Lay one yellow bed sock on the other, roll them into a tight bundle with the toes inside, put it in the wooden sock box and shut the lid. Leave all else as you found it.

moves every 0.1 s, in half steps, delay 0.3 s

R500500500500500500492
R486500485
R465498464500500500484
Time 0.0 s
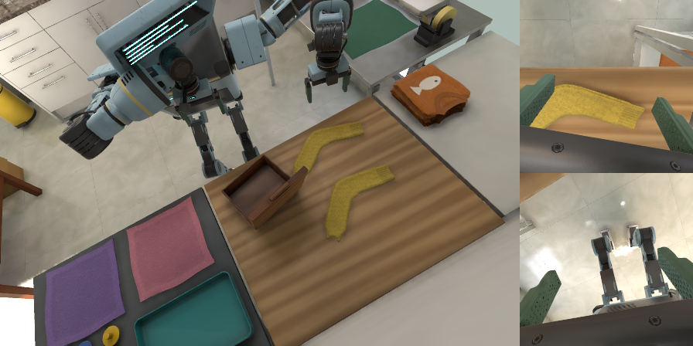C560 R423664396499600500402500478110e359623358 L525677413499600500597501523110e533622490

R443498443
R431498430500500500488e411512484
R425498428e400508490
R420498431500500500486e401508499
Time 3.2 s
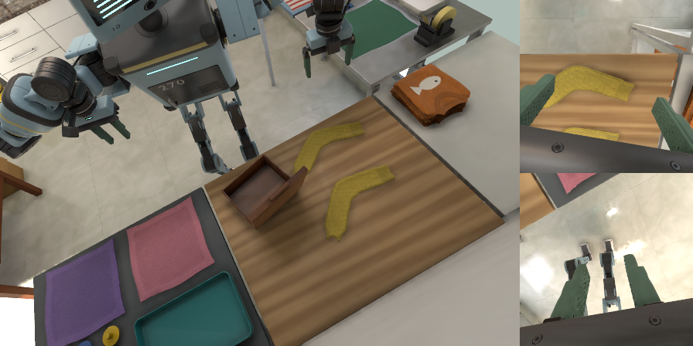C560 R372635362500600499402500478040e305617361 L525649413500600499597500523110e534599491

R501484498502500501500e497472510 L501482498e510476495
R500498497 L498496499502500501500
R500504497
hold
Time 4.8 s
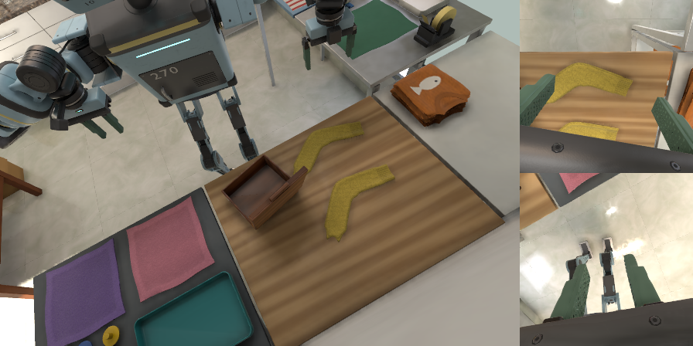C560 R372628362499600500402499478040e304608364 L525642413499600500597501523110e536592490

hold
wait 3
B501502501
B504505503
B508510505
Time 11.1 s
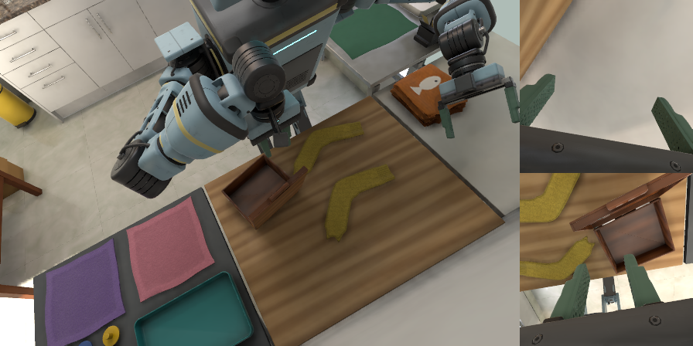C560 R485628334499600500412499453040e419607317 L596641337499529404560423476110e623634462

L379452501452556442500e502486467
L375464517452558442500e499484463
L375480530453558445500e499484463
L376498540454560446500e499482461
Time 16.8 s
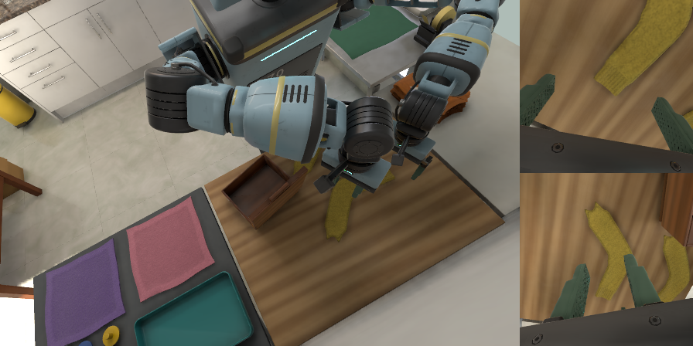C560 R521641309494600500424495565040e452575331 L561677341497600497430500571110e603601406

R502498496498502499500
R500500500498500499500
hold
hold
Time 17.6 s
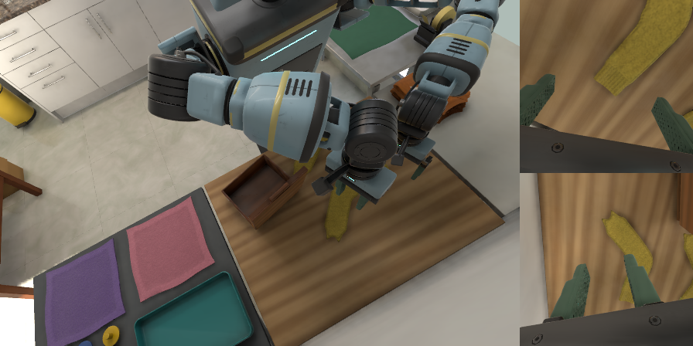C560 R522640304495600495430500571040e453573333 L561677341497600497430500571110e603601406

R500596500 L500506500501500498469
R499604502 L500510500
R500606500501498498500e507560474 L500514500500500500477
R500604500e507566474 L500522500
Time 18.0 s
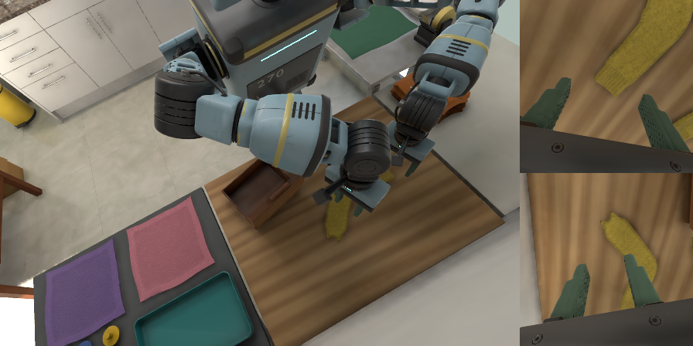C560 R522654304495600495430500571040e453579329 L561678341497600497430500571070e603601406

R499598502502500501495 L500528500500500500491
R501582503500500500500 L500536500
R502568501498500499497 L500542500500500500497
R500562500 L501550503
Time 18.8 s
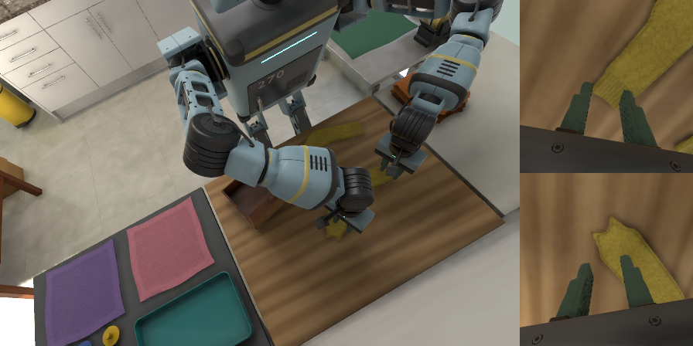C560 R521693305495600495430500571032e458602322 L561693341497600498430500571032e603610403

hold
R502502501 L500502500
R504508500501498498500 L499508497500498500500
R506514501 L498514495500496500500
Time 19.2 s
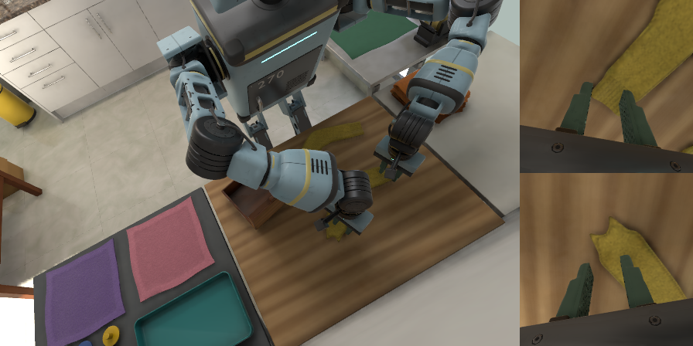C560 R521694305495600495430500571032e458603322 L561694342497600497430500571032e603610403

R506516501500498500500 L498516492499496502500
R506516501500498500500 L499516493499496502500
R502516501 L499514497
R500512500 L500512500
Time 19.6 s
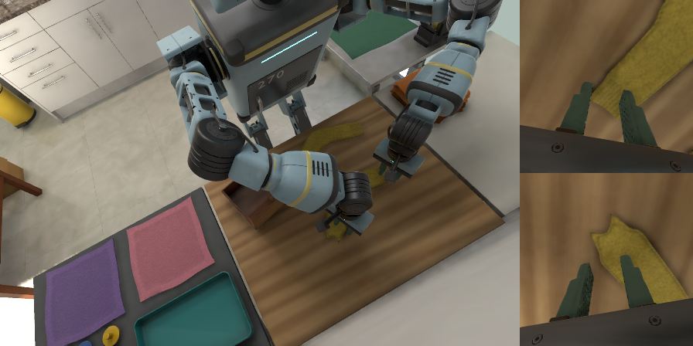C560 R522696305495600495429500571032e459604322 L561696341497600497429500570032e603611402

R500510500 L500512500
R500510500 L500512500
R500512500 L500512500
R500512500 L500512500
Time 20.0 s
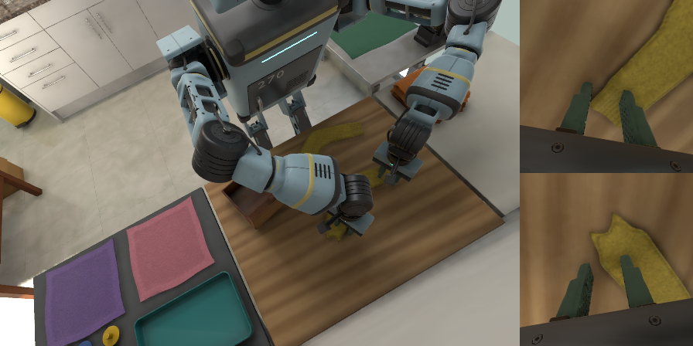C560 R523699305495600495429500570032e460606322 L561699340497600497428500569032e602613401

R500512500 L500512500
R500512500 L500510500
R500510500 L500510500
R500510500 L500512500
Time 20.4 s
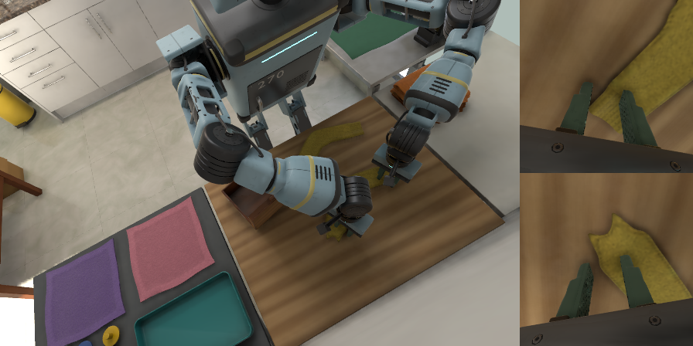C560 R523701305495600495429500570032e460608322 L561701340497600497428500569032e602615401

R500508500 L500510500
R497508501500500500490 L498506499500500500490
R496506503 L496506503
R493506505500500500482 L494506506500500500486
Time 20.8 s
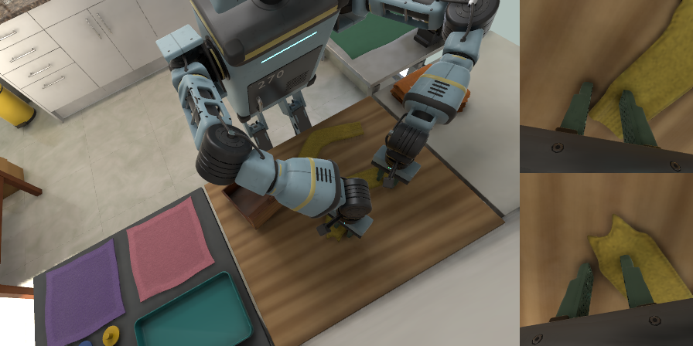C560 R523703305496600495429500570032e461609321 L561703340497600497428500569032e602616401

R492506507 L493506508
R492504507500500500494 L493504508500500500494
R491504509500500500494 L491504509500500500494
R493504505500500500500 L493504508500500500495
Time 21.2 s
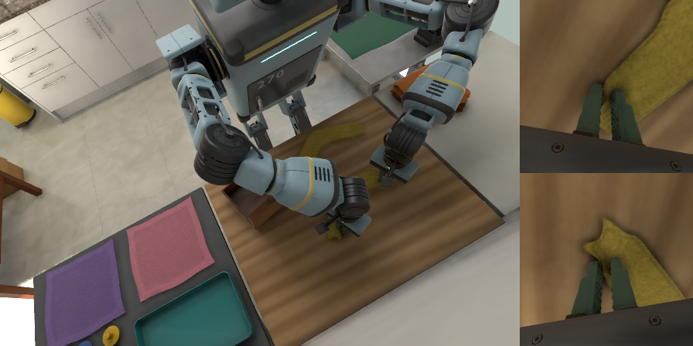C560 R522703306496600495429500570012e460609321 L560703341497600497428500569012e602616401

R494504503
hold
hold
hold
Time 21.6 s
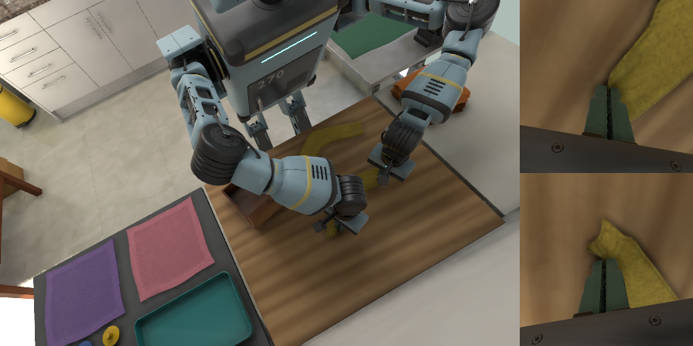C560 R521703307496600495429500570003e459608321 L558703342497600497428500569002e602616401

R503476504e489496499 L503478504499500502500
R507448508e487484500 L505448507496500503500
R511422513 L509422509495500504500
R512418520 L510416519497500505500
R514412528 L513412527
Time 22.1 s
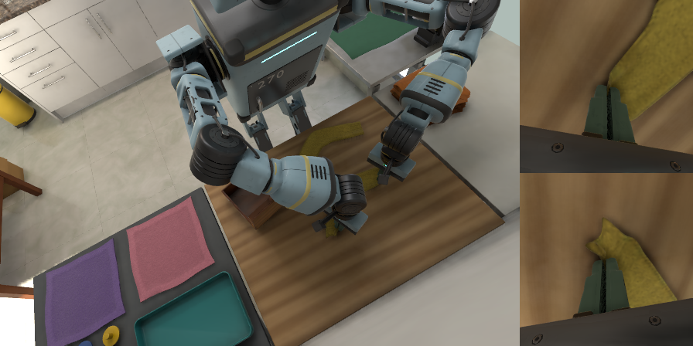C560 R520702308496600496429500570003e458608321 L559702343496600497428499569002e602615402

R511416538502502501500 L512416536499502502500
R507426549 L509426546500502500500
R503434558502502501500 L505434553503502499500
R495448568504504500500e494456515 L501448562504504500500e518468546
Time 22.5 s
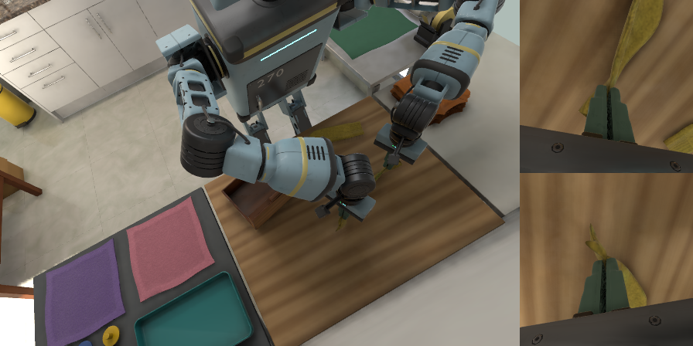C560 R524682313496600496429500570003e455596323 L561682347493600493428500569002e609603412

R486460577508506502500 L492460569508506502500e517474544
R476474587509506505500 L482472579512506504500e517482541
R467484591511506506500 L475482584511506506500e516490538
R460494587513506505500e493488505 L467494582512506507500e510496528
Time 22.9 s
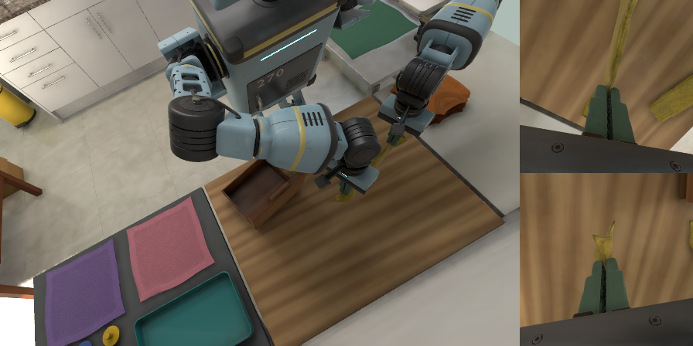C560 R524669324496600497430499572003e454588325 L562670358493600494429499570002e612598420

R451504583515508506500 L459504576514506508500e503500511
R442510573517508507500 L451510565516506509500
R440512561517506507500 L446512553516508509500
R439524553518506510500 L446524546516506509500
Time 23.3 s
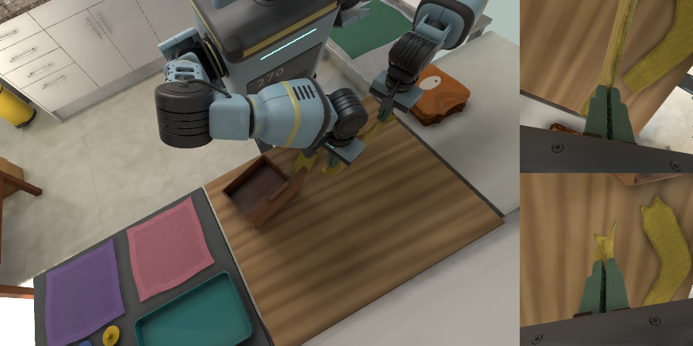C560 R518665343492600505433491574003e452582327 L557666375489599502432491573002e615595428

R448518542514506508500 L453518536514506508500
R469510524 L473510520
L492504507
hold
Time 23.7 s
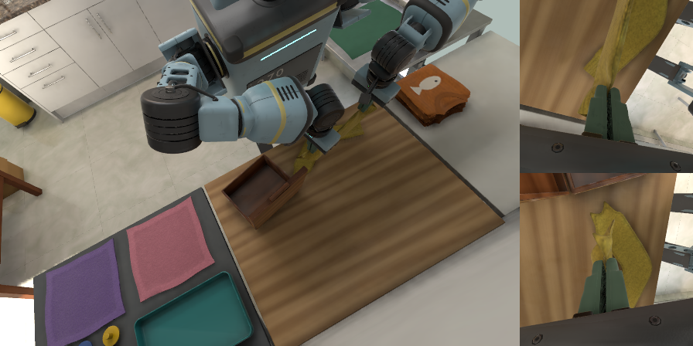C560 R504669358487597518439478576003e445584324 L544669388483597515437478575002e614597424

hold
L500500500
hold
hold
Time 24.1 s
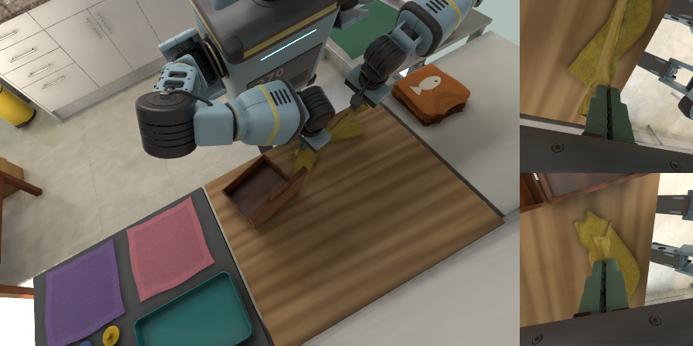C560 R501670360486597520440476576003e444584324 L542670390483597518438475575002e614598423

hold
B497500500
B486500500
B470500500
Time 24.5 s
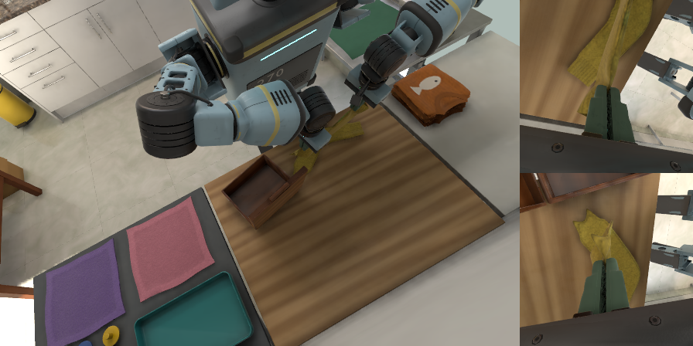C560 R501670360486597520440476576003e444584324 L542670390483597518438475575002e614598423

B457500500
B451500500
B453500500
B464500500
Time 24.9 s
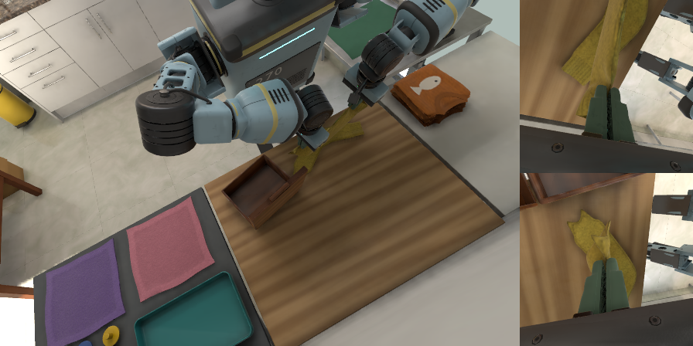C560 R499670364486597521440475576003e441584329 L540671394482597518438475575002e611598428

B481500500
hold
R504502493502500501500
L503502495502500501500
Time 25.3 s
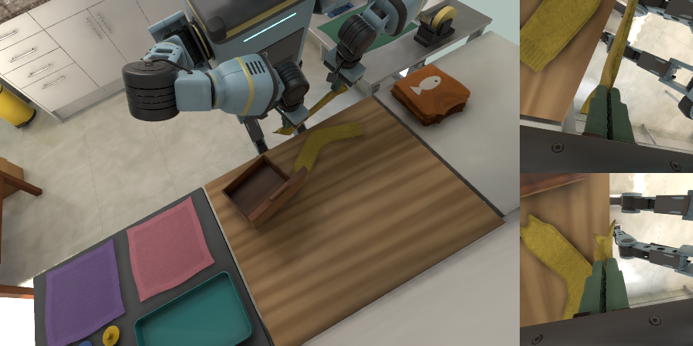C560 R488669384486597520440476576003e431584348 L529670414483597517438476575002e601598447

hold
hold
hold
R501502498
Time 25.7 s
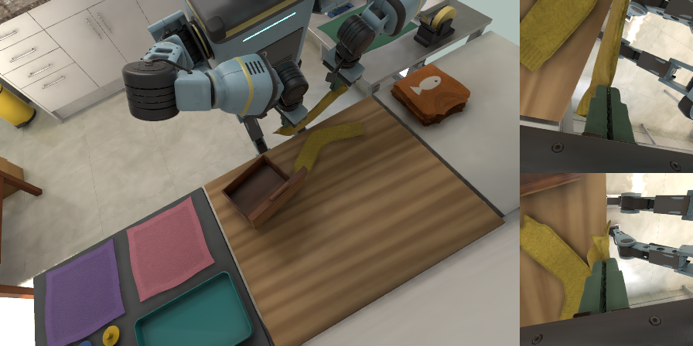C560 R489670383486597520440475576003e431584347 L530670413482597518438475575002e601598446

hold
hold
hold
hold
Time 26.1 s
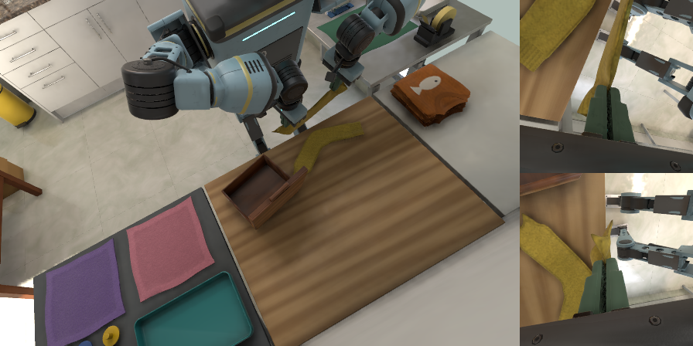C560 R489670383486597520440475576003e431584347 L530670413482597518438475575002e601598446

hold
hold
hold
hold
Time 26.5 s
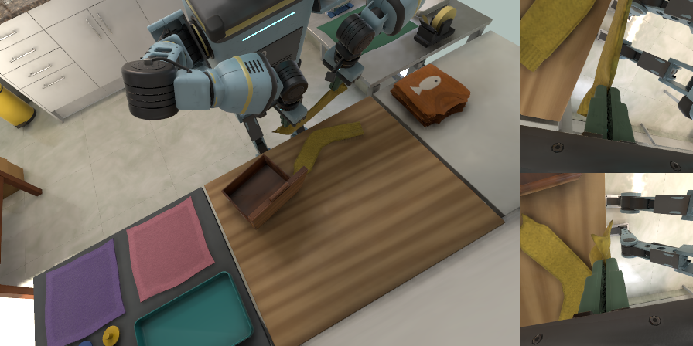C560 R488670384486597520440475576003e431584347 L530670413482597518438475575002e601598446

hold
hold
hold
hold
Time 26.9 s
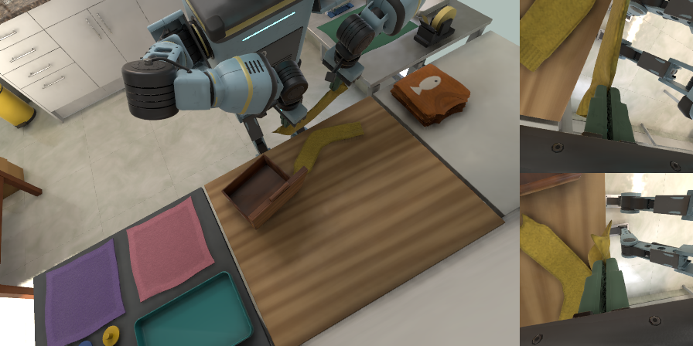C560 R488670384486597520440475576003e431584347 L530670413482597518438475575002e601598446

hold
hold
hold
hold
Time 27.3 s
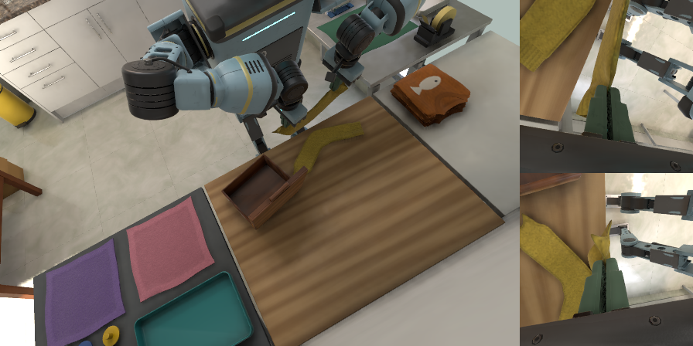C560 R489670384486597520440475576003e431584347 L530670413482597518438475575002e601598446

R497518494502502501500 L499516493502502501500
R495536488504502502500 L497534485505502503500
R500546479505502503500 L502546476504502505500
R506548472504502502500 L508548468503502504500
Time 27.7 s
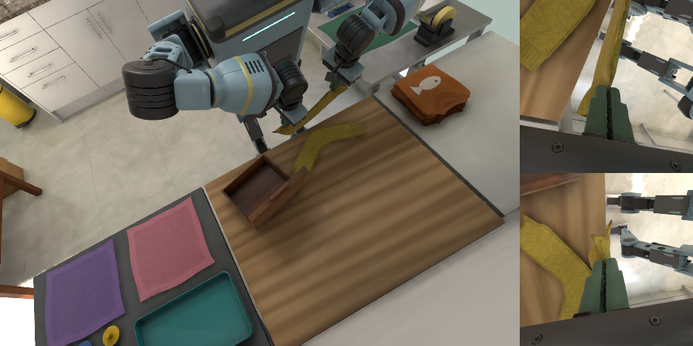C560 R489670384486597520440475576003e431584347 L530670413482597518438475575002e601598446

R514550469 L516548466
R524546465498502499500 L523546462
R526542464 L526544464498500499500
R526540464496500498500e522524498 L526540464496500498500e495516488
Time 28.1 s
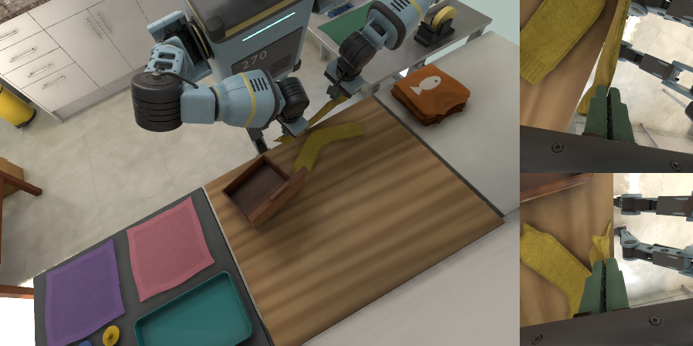C560 R488679379485596523441472576003e432591345 L530679408480596521440471575002e600604442

R524538463e519520499 L524536463495500497500
R524534465496500495500 L524534465495500497500
R525532466494500494500 L523534467495500497500
R524532468 L523532467495500497500
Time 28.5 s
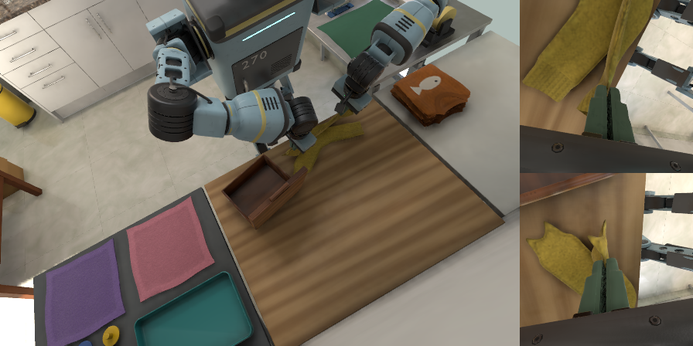C560 R494689371485596522442474577003e438599343 L536689400481596520440473575002e599610438

R521528470495500497500 L521528470495500497500
R516526475495500497500 L518524476497500496500
R513518480495500497500 L513520480497500496500
R510514485497500496523 L510516485496500498524
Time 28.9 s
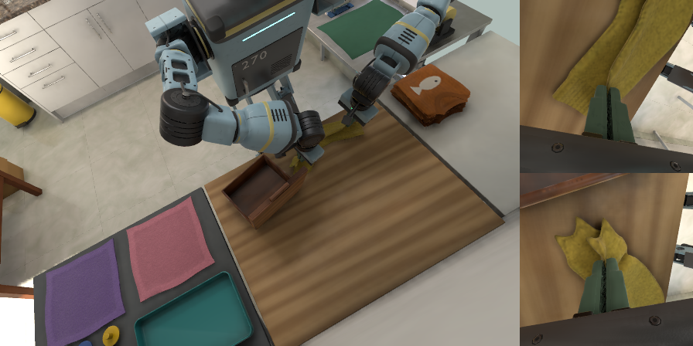C560 R499696364488597520441477577003e440603343 L541696393483597517440477576002e599613437

R507508492
L503502499498500499500
L500500500
hold
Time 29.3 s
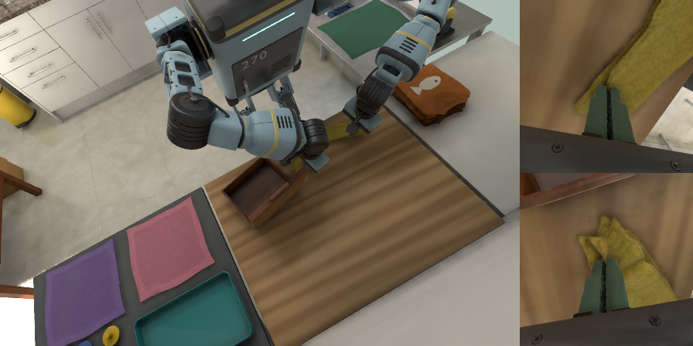C560 R502700360490598517441480578005e442606343 L544700389485598514439479577002e598615435

hold
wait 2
R503484495 L503484495
R505470491500500500503 L507468492500498500503
R507468492498494499500 L510466494499484497500
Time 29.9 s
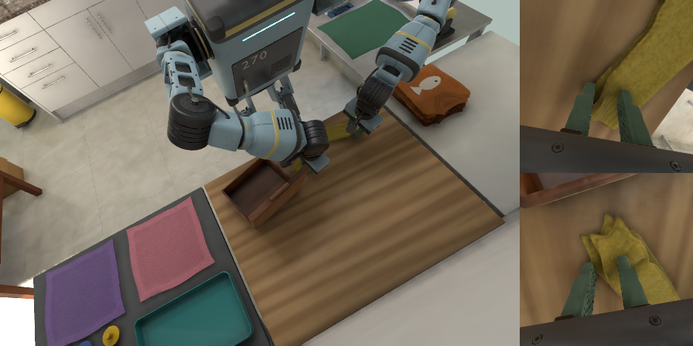C560 R502700359490598517440481578026e442606343 L544701388486598514439480577026e598616435

R504476497498486499503 L509474500500466496506e507476513
R503480499496476498500 L512478507501448494500e508474518
R501482503495472497504 L514484517500436491506
R499486506495470497500 L515488522499432493500
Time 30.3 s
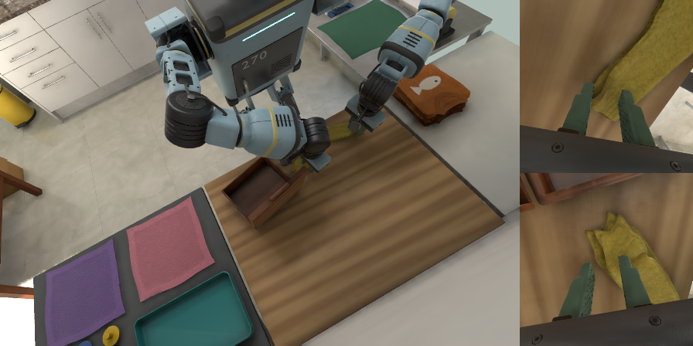C560 R503696358490598516439481577029e442604343 L545695387486598513435481574029e598613436

R498492508496470498504 L515492522498430495506
R499498506496470498500e507492504 L513498518500430496500
R498506504495472497500 L509504512500434496500
R499516502496482498500 L505516507499456497500e504498509
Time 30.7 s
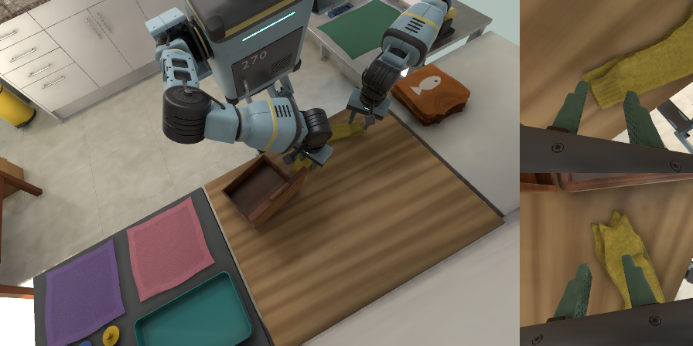C560 R503692359489599510423485562040e442601344 L549691391486599505407485533047e602608444

R500522500500492500500 L503522504500482500500
R500516500 L500516500500496500500
R500506500 L500508500
hold
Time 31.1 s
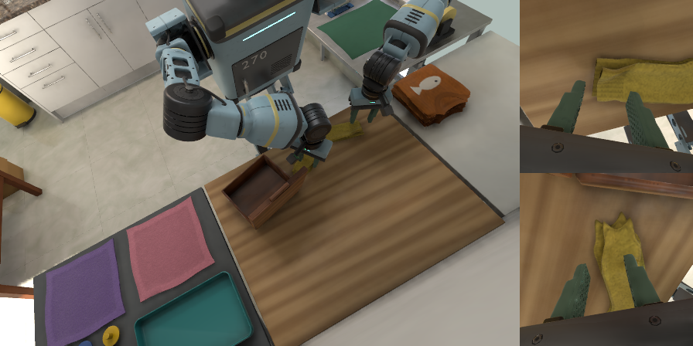C560 R503693359490599506414488549040e443600345 L550693393488599500401488496047e604607447

hold
R500502500
R500510500500498500500 L500510500500498500500
R499520497498494499500 L498520499
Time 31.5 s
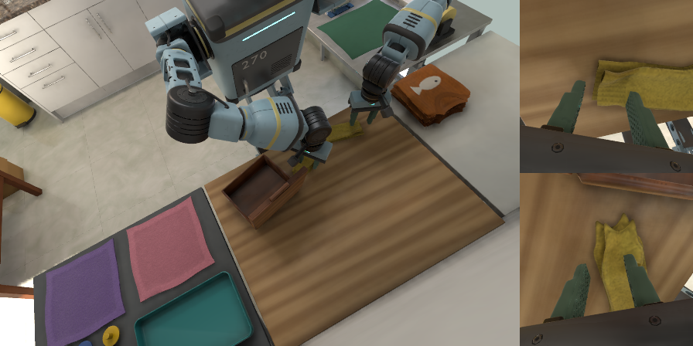C560 R503695359489599506413488548040e443602344 L550695393488599499401488494047e604608447

R499526497498492499500 L496526498500498500500
R499524497500494500500 L496524500500498500500
R498520499500496500500 L497518501
R500514500 L500514500
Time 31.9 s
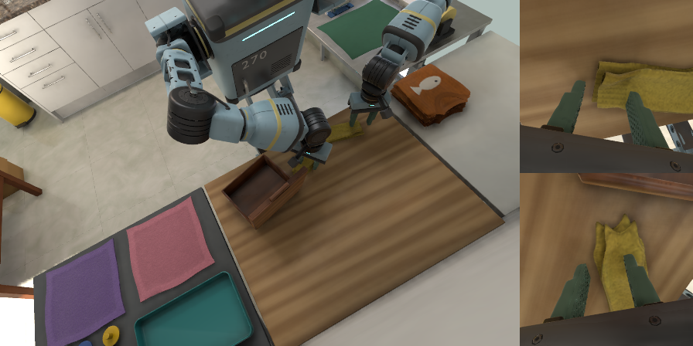C560 R503697359489599506412488547040e444603344 L550697393488599499401488493047e603609446

R500508500 L500512500
R500508500 L500512500
R500510500 L500512500
R500512500 L500512500
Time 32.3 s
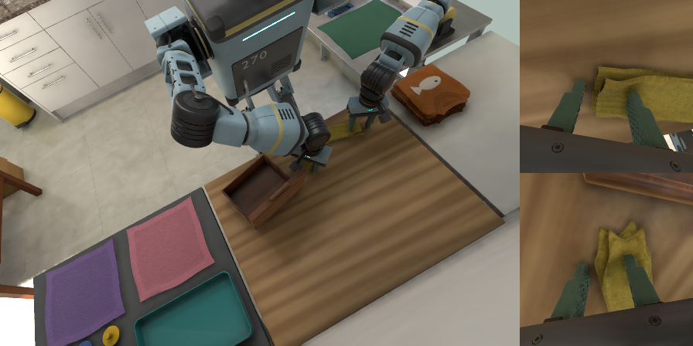C560 R502702359489599505411488544040e445606344 L550702393488599499401488492047e603612445

R500508500 L500510500
R499508502500500500490 L498508499500500500487
R494508503 L494506499
R490506506501500503479 L487504500501500503474
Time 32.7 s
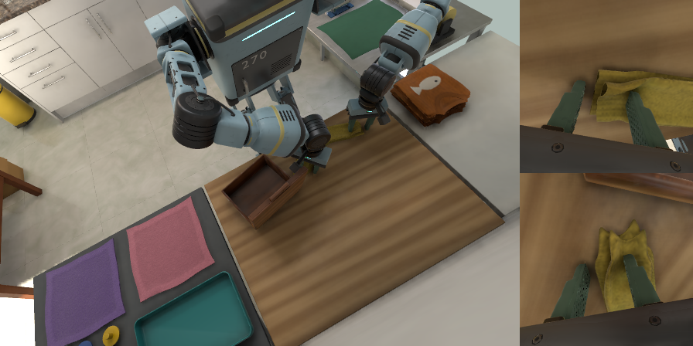C560 R502703359489599505411488544039e445607344 L550703393488599499401488493047e603613444

R486504509 L482504499
R482504508503500504469 L478502499500500504461
R482502508 L476502498
R485502508501500503470 L480500498499502502490
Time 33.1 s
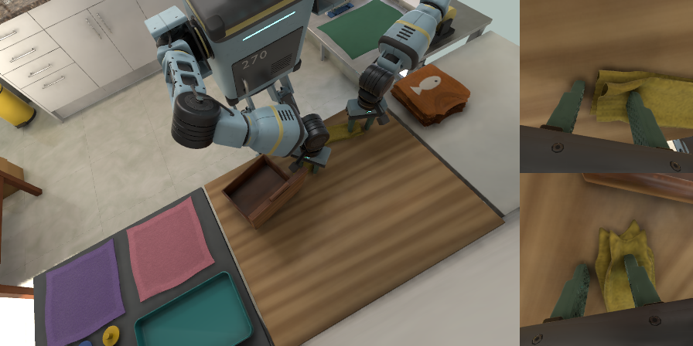C560 R502703359490599504411490544040e445607344 L549703393489599499401489492048e602613443

R494502503500500500500 L491500500500500500493
L497502501500500500491
L500504500
L500504500500500500495
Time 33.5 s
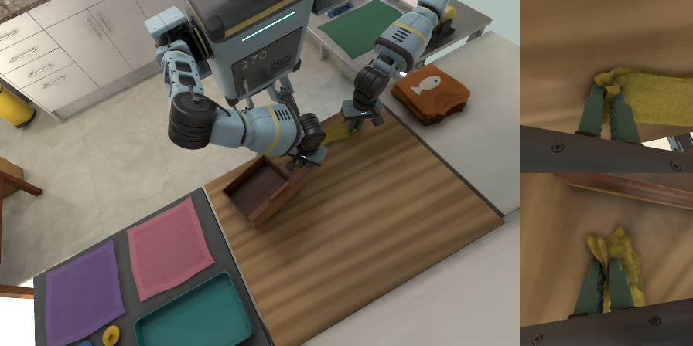C560 R499703361489599505411488544005e443606344 L545703393488599499401488493017e601613441

hold
hold
hold
L500504500
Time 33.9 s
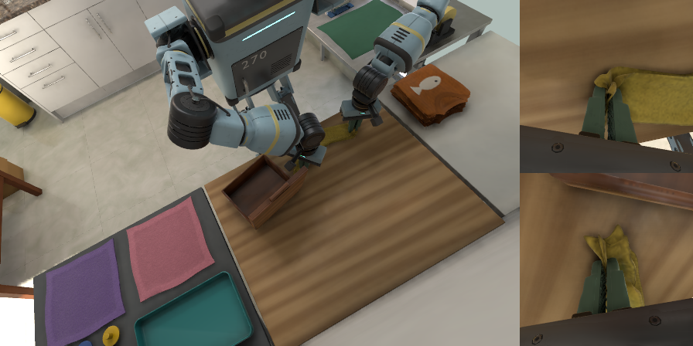C560 R499703361489599505411488544004e443606343 L545703393488599499401488492004e601613441

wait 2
R507486504503504495500 L508476502499508502500
R516468509504508488500 L516444504497514505500
R523452512504512484500 L521414502494518506500
R525446516508514481500 L522402505493524505500
R527448517511518476500 L523398503492528507500e514458553
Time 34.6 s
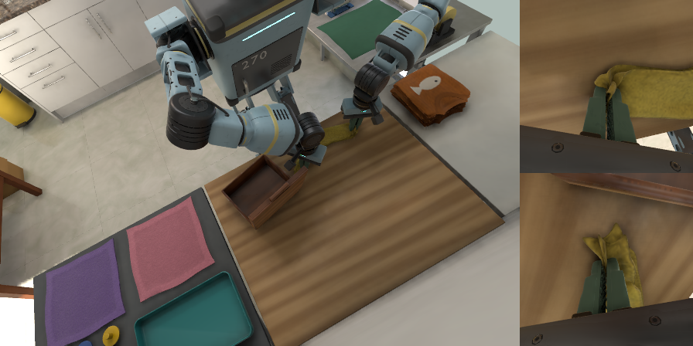C560 R501700362493600507412491546004e441605343 L546698393486599498401486498004e603611445

R528456515513520473500 L521400500491532509500e513462552
R532464517515522472500 L518398496486538509500
R535468519519524469500 L517398493484542509500
R538474523522528464500e455512491 L515398490483546511500
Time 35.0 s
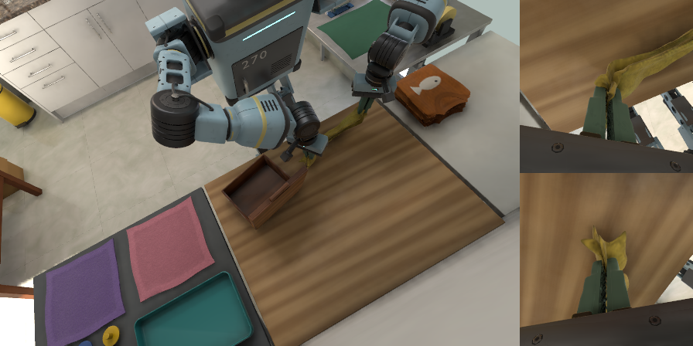C560 R506690365508599512417500555004e436602342 L551679394481598495403482515004e606604454

R538482523525530461500e455522491 L509402487481550510500
R539488524531530460500e457538491 L502402480475552509500
R542490523535530457500e459550492 L495406475472554510500
R542488523536528458500e467556494 L487410470470556509500
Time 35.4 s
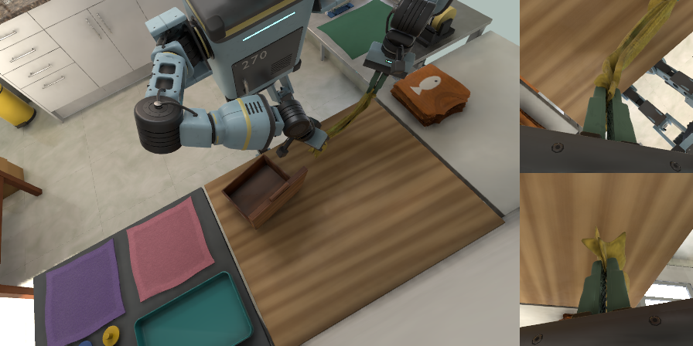C560 R513684369535591521430510571004e427603341 L554656392472596491414479547004e608600464

R540482522538526459500e472556496 L478412465468554508500
R534484521537522465500 L476428469471546507500
R528482515532518470500e478558502 L477438472474538506500
R516490509517510482500e486542501 L486466483485522503500
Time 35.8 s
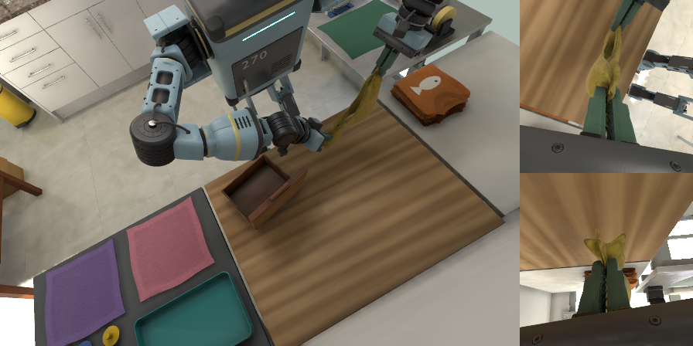C560 R522681374565569531451508587004e419612339 L552636387461591484441488580004e608597465

R504498502506504494500e493516501
hold
L500500500
hold
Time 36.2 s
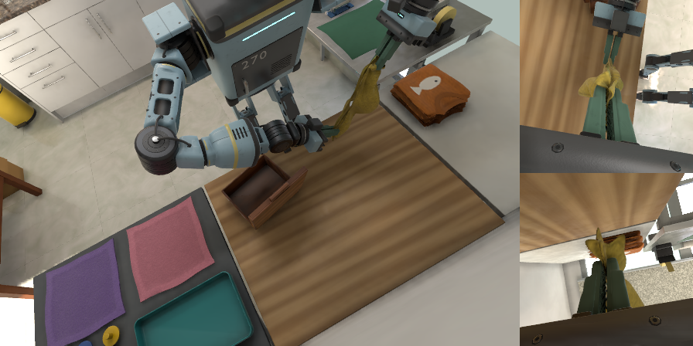C560 R527679376580550534461500592004e415623339 L548625382454587481461500592004e606595461

hold
R501502498
L501502498
R501502498
